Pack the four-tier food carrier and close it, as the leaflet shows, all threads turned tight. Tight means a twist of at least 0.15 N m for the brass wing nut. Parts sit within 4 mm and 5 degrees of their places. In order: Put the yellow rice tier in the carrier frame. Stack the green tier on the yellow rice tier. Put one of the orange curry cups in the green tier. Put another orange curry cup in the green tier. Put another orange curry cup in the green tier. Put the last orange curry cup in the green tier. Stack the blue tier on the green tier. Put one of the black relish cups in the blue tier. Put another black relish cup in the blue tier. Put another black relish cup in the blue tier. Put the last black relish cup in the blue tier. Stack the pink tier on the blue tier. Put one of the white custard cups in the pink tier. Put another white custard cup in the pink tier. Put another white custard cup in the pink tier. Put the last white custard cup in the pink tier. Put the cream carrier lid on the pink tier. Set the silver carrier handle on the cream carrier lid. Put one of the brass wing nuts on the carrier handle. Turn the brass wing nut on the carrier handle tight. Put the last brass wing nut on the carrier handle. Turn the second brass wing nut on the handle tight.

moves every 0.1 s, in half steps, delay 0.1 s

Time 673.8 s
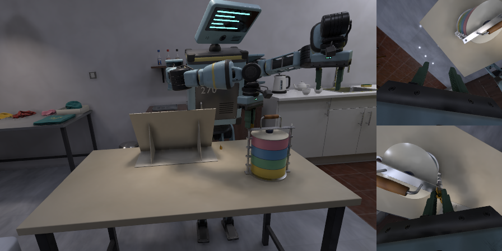C516 R561564444501600500411501454014e492514478 L630527436511599509434500576050e649496500

R501500497499608498500
R499500498499608498500
R499500498499602498500
R499500498500564500500
hold
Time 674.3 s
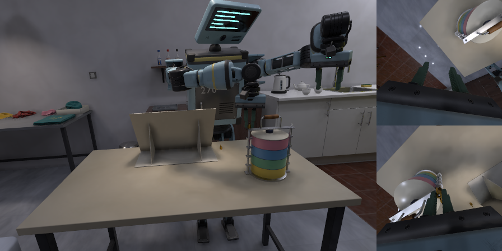C516 R561564444501600500412501547014e492514478 L630528436511599509434500576050e649496500

hold
hold
R501500497500496500528
R502500499500484500500
R500500500500446500500
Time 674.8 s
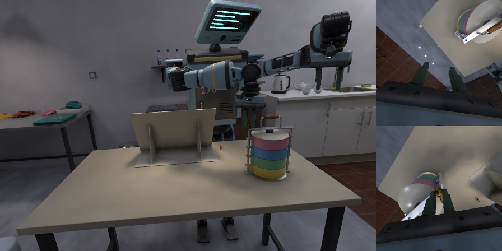C516 R561564444501600500411501545031e492514478 L630528436511599509434500576050e649496500

R500500500500406500500
R500500500500386500500
R501500502500384500500
R501500502500384500500
R500500500498384501500
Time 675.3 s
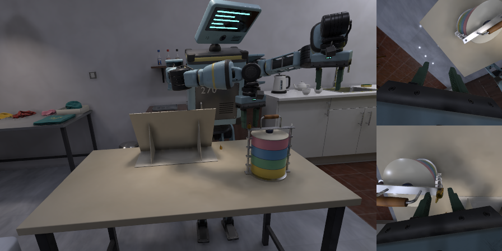C516 R561564444501600500414501449042e492513478 L630528436511599509434500576050e649496500

R500500500499384503500
R500500500501382502500
R500500500500382500500
R500500500500384500500
R500500500501384502500
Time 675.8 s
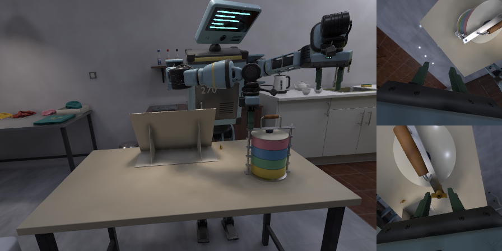C516 R561564444501600499508499400042e491512478 L630528436511599509434500576050e649496500

R500500500501384502500
R500500500500384500500
R500500500500392500500
R500500500500432500500
R501500502500476500500
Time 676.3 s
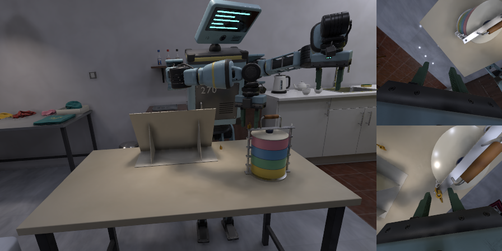C516 R561564444501600500586499449042e492512478 L630528436511599509435500576050e649496500

hold
R500500500
R500500500500502500460
R500500500500504500460
R500500500500514500468
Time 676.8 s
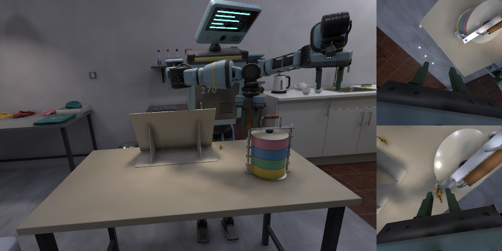C516 R561564444501600500586499449017e491512478 L630528436511599509434500576050e649496500

R500500500500554500500
R500500500500596500500
R500500500500614500500
R500500500499610498500
R500500500499584498500
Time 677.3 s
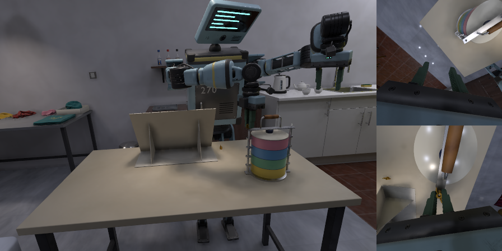C516 R561564444501600500522500402014e492512478 L630528436511599509434500576050e649496500

R500500500500554500500
R500500500500540500500
R500500500499538498500
R500500500499538498500
R500500500500542500500
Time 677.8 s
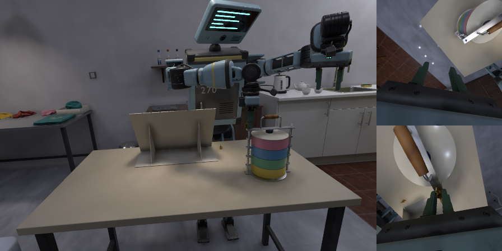C516 R561564444501600500478500402014e492512478 L630528436511599509434500576050e649496500

R500500500500568500500
R500500500499598498500
R500500500499612498500e500510500
R500500500500616500500
R500500500500616500500
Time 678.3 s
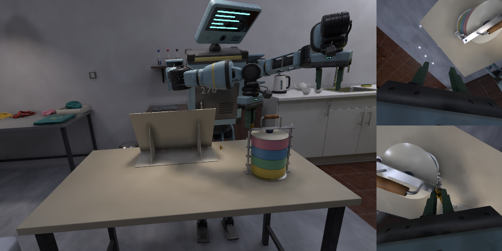C516 R561564444501600500411501455014e492514478 L630527436511599509434500576050e649496500

R500500500499616498500
R500500500499618498500
R501500502499612498500
R501500502500572500500
R501500502502526499500
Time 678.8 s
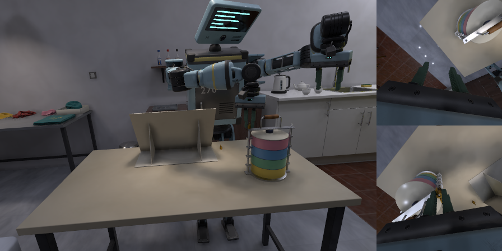C516 R561564444501600499412501548013e492514479 L630528436511599509434500576050e649496500

hold
R501500502500500500500
hold
R501500502500500500528
R501500502500496500500
R500500500500486500500
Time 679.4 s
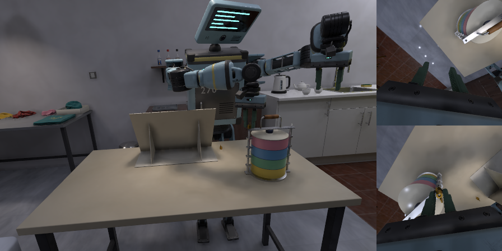C516 R561564444501600500413501549033e492515479 L630528436511599509434500576050e649496500

R499500498500450500500
R499500498500408500500
R499500498500388500500
R500500500500384500500
R500500500501384502500
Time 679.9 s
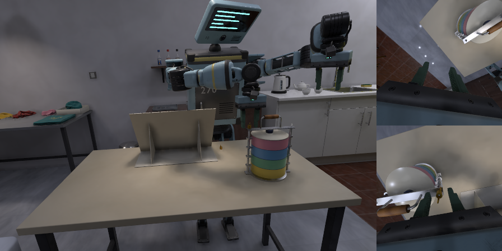C516 R561564444501600499404501471041e492514478 L630528436511599509435500576050e649496500

R500500500501384502500
R500500500500384500500
R500500500500384500500
R500500500500382500500
R500500500500382500500
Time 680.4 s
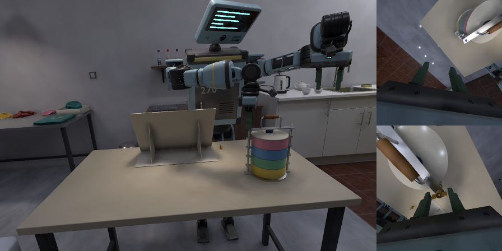C516 R561564444501600500484500401041e492513478 L630528436511599509434500576050e649496500

R500500500498384501500
R500500500499384503500
R500500500501384502500
R500500500501388502500
R499500498500428500500
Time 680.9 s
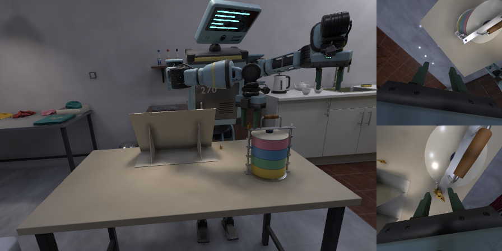C516 R561564444501600500580499440041e492512478 L630528436511599509434500576050e649496500

R500500500500474500500
R500500500
hold
R500500500500500500460
R500500500500504500500
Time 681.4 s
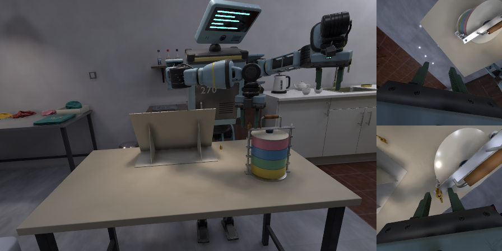C516 R561564444501600500587499450033e492512478 L630528436511599509434500576050e649496500

R500500500500512500500
R500500500500550500500
R500500500499592498500
R500500500499612498500
R500500500499614498500
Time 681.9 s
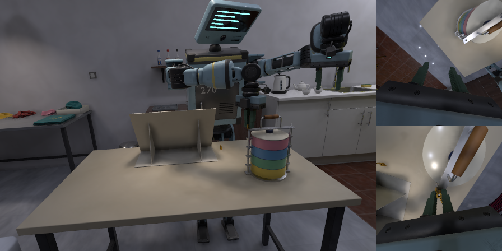C516 R561564444501600499544499410013e492512478 L630528436511599509434500576050e649496500

R500500500499588498500
R502500499499556498500
R502500499499540498500
R500500500499538498500
R500500500499538498500
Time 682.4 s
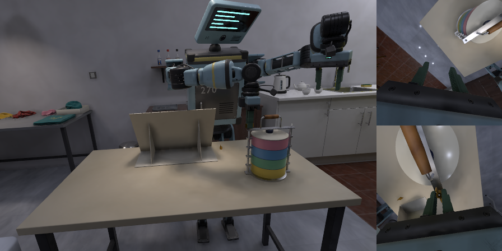C516 R561564444501600500486500401013e492512478 L630528436511599509434500576050e649496500

R502500499500540500500
R502500499500564500500
R502500499499596498500
R500500500499612498500
R500500500499616498500
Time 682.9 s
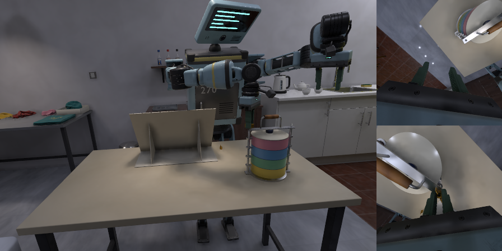C516 R561564444501600500424501435013e492513478 L630528436511599509434500576050e649496500

R500500500499616498500e500510500
R502500499500614500500
R502500499500590500500
R499500498499558498500
R499500498499542498500
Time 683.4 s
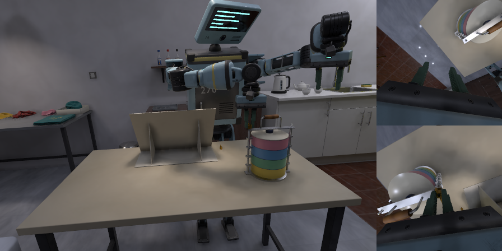C516 R561564444501600500402501518013e492514479 L630528436511599509434500576050e649496500

R499500498500540500500
R500500500500538500500
R500500500500536500500
R500500500500526500500
hold
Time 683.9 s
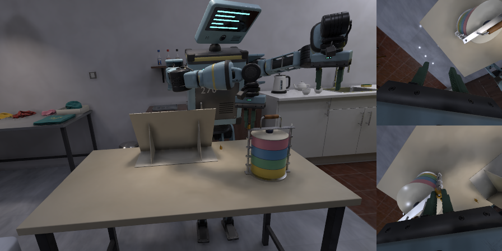C516 R561564444501600500413501549013e492515479 L630528436511599509434500576050e649496500

hold
R500500500500496500529
R500500500500484500500
R500500500500446500500
R500500500500406500500
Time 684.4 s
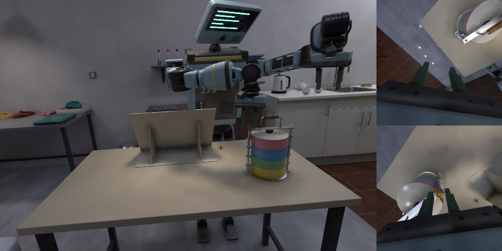C516 R561564444501600500405501532042e492514479 L630528436511599509434500576050e649496500

R500500500500388500500
R500500500500384500500
R500500500501382502500
R500500500499382503500
R500500500500384500500
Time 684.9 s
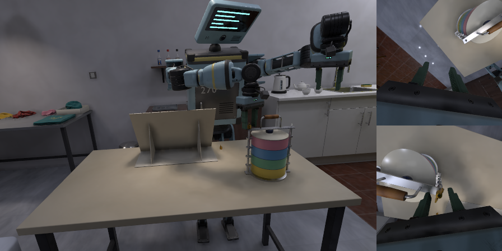C516 R561564444501600500428500431042e492513479 L630528436511599509434500576050e649496500

R500500500500384500500
R500500500500384500500
R500500500501384502500
R500500500501384502500
R500500500500382500500
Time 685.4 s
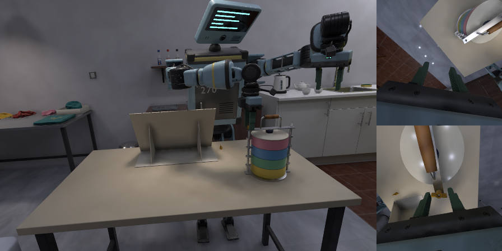C516 R561564444501600500529500404042e492512479 L630528436511599509434500576050e649496500

R500500500500382500500
R500500500500392500500
R502500499500434500500
R500500500500478500500
R500500500500496500500
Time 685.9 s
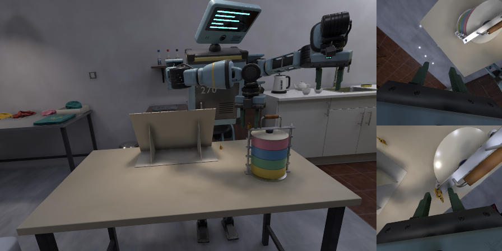C516 R561564444501600500586499450042e491512478 L630528436511599509434500576050e649496500

hold
hold
R500500500500504500460
R500500500500516500460
R500500500500554500461
R500500500500594500500
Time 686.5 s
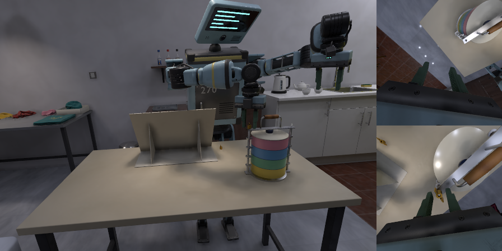C516 R561564444501600500581499441018e491512478 L630528436511599509434500576050e649496500

R500500500500614500500
R500500500499616498500
R502500499499616498500
R502500499499618498500
R502500499499618498500
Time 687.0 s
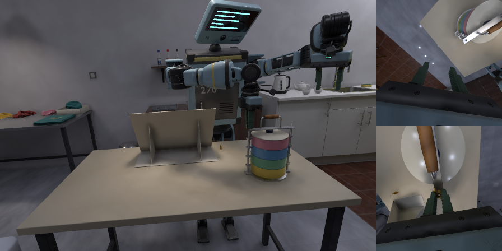C516 R561564444501600500487500401013e492512478 L630527436511599509435500576050e649496500

R502500499499616498500
R502500499499616498500
R502500499499612498500e499510498
R502500499499584498500
R501500497499554498500
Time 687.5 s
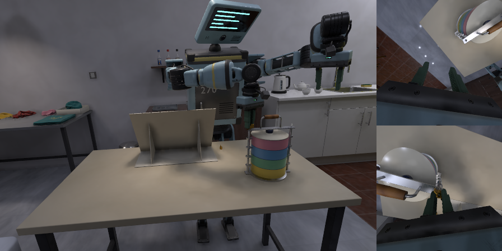C516 R561564444501600500407501463013e492514478 L630528436511599510434500576050e649496500

R501500497499540498500
R501500497499538498500
R501500497499538498500
R501500497497538499500
R501500497497538499500
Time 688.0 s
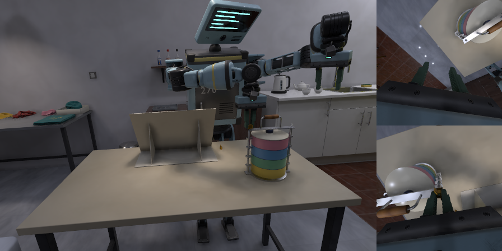C516 R561564444501600500400501501013e492514478 L630527436511599509434500576050e649496500

R501500497499538498500
R499500498499538498500
R499500498499538498500
R499500498500538500500
R499500498500536500500
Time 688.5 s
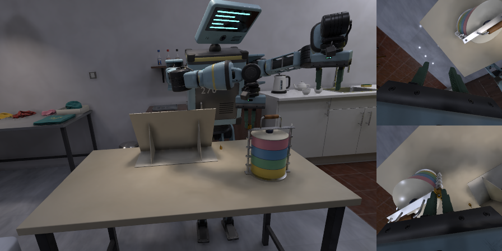C516 R561564444501600500407501537013e492515478 L630528436511599509434500576050e649496500

R499500498500524500500
hold
hold
R499500498498496501529
R499500498498486501500
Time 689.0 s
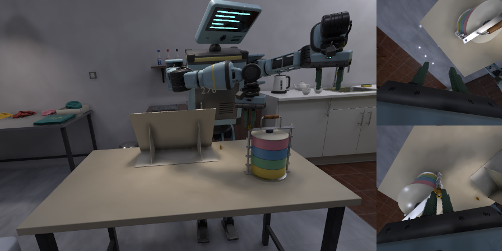C516 R561564444501600500413501550013e492515478 L630528436511599509434500576050e649496500

R500500500500446500500
R500500500500404500500
R500500500500386500500
R501500502501384502500
R501500502501384502500
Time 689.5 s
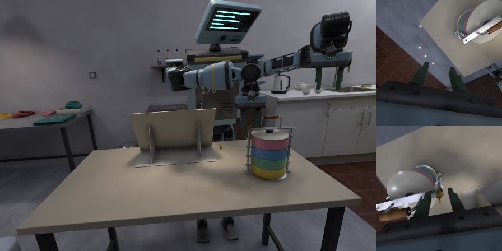C516 R561564444501600499402501480042e492514478 L630528436511599509435500576050e649496500

R503500501500382500500
R500500500500382500500
R500500500500384500500
R500500500500384500500
R500500500501382502500
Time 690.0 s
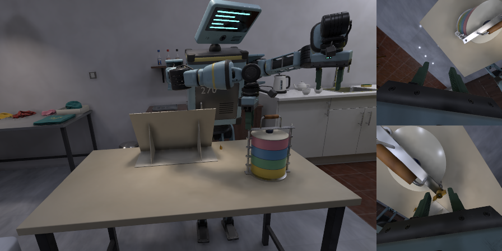C516 R561564444501600500475500403042e491513478 L630528436511599509435500576050e649496500

R500500500499382503500
R500500500500384500500
R500500500500384500500
R500500500500392500500
R500500500500432500500
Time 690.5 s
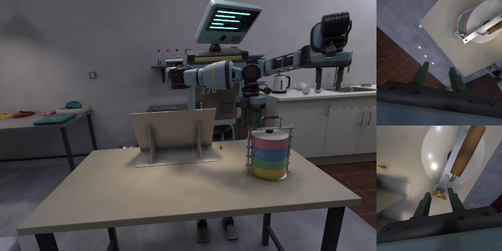C516 R561564444501600500575499434042e491512478 L630528436511599509434500576050e649496500

hold
hold
hold
R500500500500504500460
R500500500500514500460
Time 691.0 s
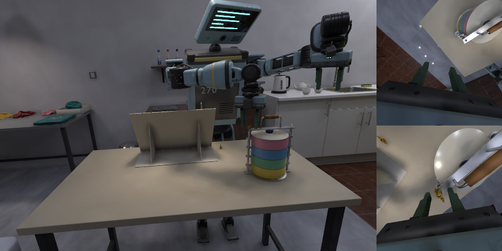C516 R561564444501600500586499450041e491512478 L630528436511599509434500576050e649496500

R500500500500554500467
R500500500500596500500
R500500500500614500500
R500500500500610500500
R500500500500584500500
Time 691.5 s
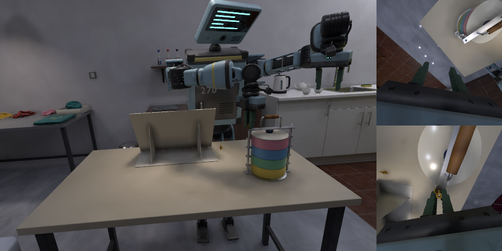C516 R561564444501600500532499405013e492512478 L630528436511599509434500576050e649496500

R500500500499554498500
R500500500499540498500
R500500500500538500500
R500500500500538500500
R500500500499542498500
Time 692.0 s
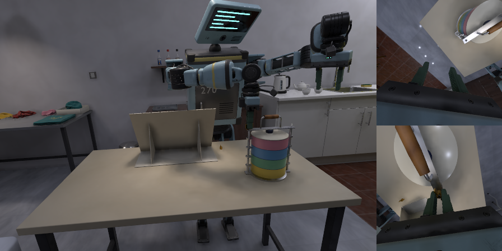C516 R561564444501600500482500402013e492513478 L630528436511599509434500576050e649496500

R500500500499568498500
R500500500499598498500
R500500500499612498500
R500500500499612498500
R500500500499588498500
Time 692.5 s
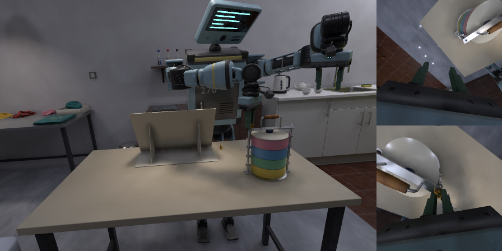C516 R561564444501600500416501445013e492513478 L630528436511599509434500576050e649496500

R500500500499556498500
R500500500499540498500e500510500
R500500500499538498500
R500500500499538498500
R500500500499540498500
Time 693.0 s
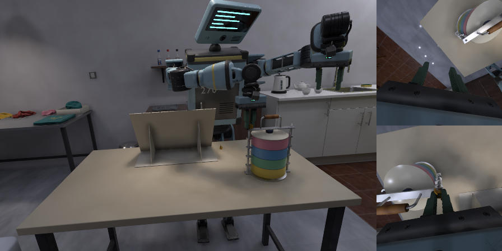C516 R561564444501600500400501493013e492514478 L630527436511599509434500576050e649496500

R500500500499564498500
R500500500499592498500
R500500500499572498500
R500500500499530498500
hold
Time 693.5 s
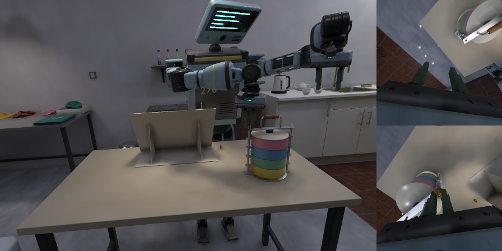C516 R561564444501600500413501549013e492515478 L630528436511599509434500576050e649496500

hold
R500500500500496500529
R500500500500484500500
R500500500499446498500
R500500500500406500500
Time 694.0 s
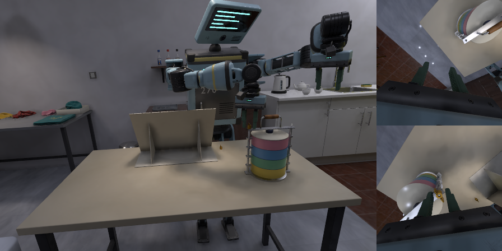C516 R561564444501600500409501540042e492515478 L630528436511599509435500576050e649496500

R500500500500388500500
R503500501500384500500
R500500500500382500500
R500500500503382501500
R500500500503384501500
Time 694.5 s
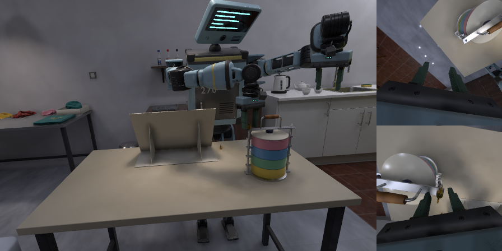C516 R561564444501600500421501439042e492514478 L630528436511599509434500576050e649496500

R500500500500384500500
R500500500500384500500
R500500500501384502500
R500500500501382502500
R500500500502382499500
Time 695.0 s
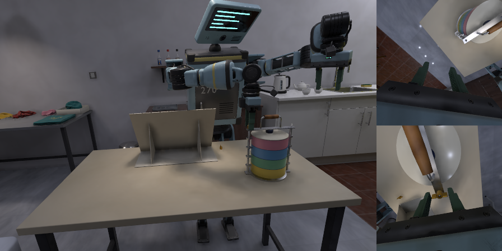C516 R561565444500600501519501402042e493513479 L630528436511599509434500576050e649496500

R500498500502384499500
R499498498500392500500
R499500498500432500500
hold
hold
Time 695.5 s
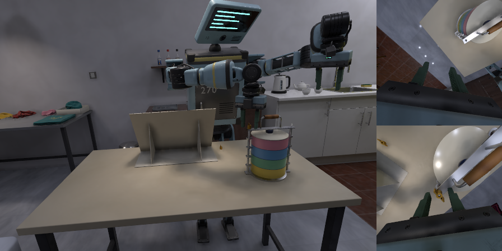C516 R561564444500600500587500450042e492512478 L630528436511599509434500576050e649496500

hold
R500500500500504500460
R501500502500514500460
R501500502498554501461
R500500500498596501500
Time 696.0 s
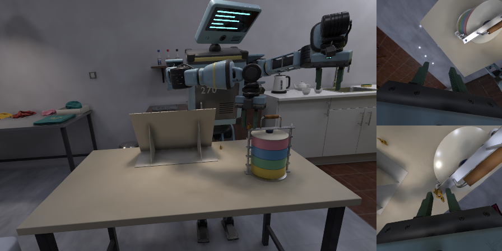C516 R561564444500600500581500441018e492512478 L630528436511599509434500576050e649496500

R500500500500612500500
R500500500498610501500
R500500500498584501500
R500500500499554498500
R500500500499540498500
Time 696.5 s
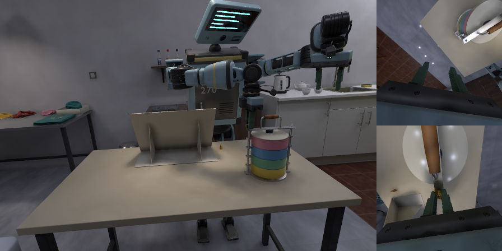C516 R561564444499600501505501400013e493512479 L630528436511599509434500576050e649496500

R500500500498538501500
R500500500498538501500
R498500501498542501500
R498500501498568501500
R498500501497594499500
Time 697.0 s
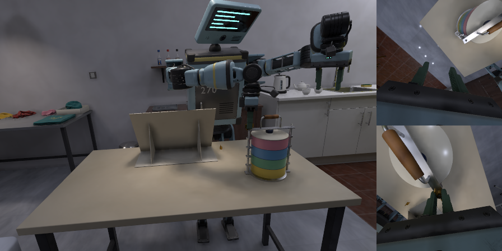C516 R561564444500600501464501407013e493513479 L630528436511599509434500576050e649496500

R498500501497584499500
R500500500498556501500
R500500500498540501500
R500500500498538501500
R498500501498538501500
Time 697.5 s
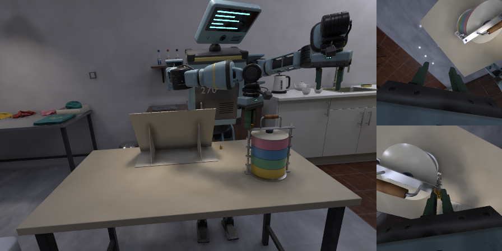C516 R561564444500600501417500445013e493513479 L630528436511599509435500576050e649496500

R498500501498540501500
R500500500498564501500
R500500500498596501500
R500500500497612502500e503510501
R501500502497612502500
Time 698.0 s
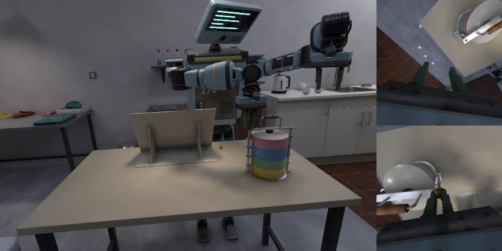C516 R561564444500600501400500507013e493514479 L630528436511599509435500576050e649496500

R501500502498576501500
R501500502498530501500
hold
hold
R501500502500496500529
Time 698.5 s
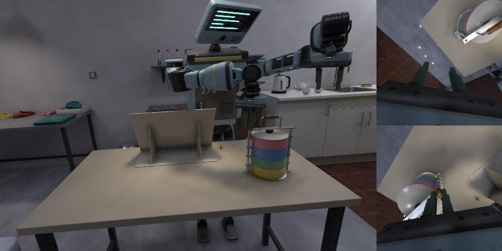C516 R561564444500600500413500550013e493515479 L630528436511599509435500576050e649496500

R501500502500484500500
R501500502501444502500
R499500498501406502500
R499500498502388499500
R500500500502384499500
